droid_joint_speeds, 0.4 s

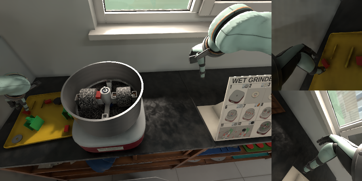R joints 102 84 -76 124 100 -101 92, 492 -268 290, 0 -27 -96, 100 -1 1, 81, tips 13 -11 103, 18 89 104, 3 89 105. L joints 91 71 -116 76 95 -80 129, 522 528 49, -19 4 -98, -26 -97 1, 24, tips 13 -14 104, 13 -64 105, 5 -37 62. Torso joints 220. Base. Camera 158 -6 560, 65 -7 -75, -8 -100 1

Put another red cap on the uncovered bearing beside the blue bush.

[0.00, -0.01, 0.00, 0.00, 0.00, 0.00, 0.00, 0.00, 0.000, 0.000, 0.000, 0.000, 0.000, 0.000, 0.000, 0.000, 0.000, -0.02, -0.01, 0.01, -0.04, 0.02, 0.01, -0.02, 0.71, 0.000, 0.000, 0.000, 0.000, 0.000, 0.000, 0.000, 0.000, 0.000, 0.000, 0.000, 0.000, 0.000]
